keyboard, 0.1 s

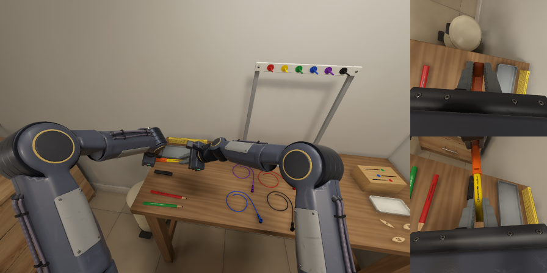R -100 568 538, -72 60 33, 6 -42 90, 13. L -253 571 550, -36 84 41, 6 -42 91, 18. Camera 709, 0 63 78, 100 0 0

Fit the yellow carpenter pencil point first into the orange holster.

R> a3 x13 L> x18
